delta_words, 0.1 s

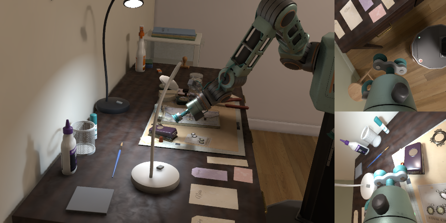R 63 538 1217, -81 57 -15, 17 46 87, 40. L 530 461 982, -40 91 8, 77 28 58, 40. Camera 642, 3 39 92, 100 -6 0

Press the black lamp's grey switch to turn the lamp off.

R left 26 up 2 away 51 tipnear 1 cw 2 tipright 3 L right 0
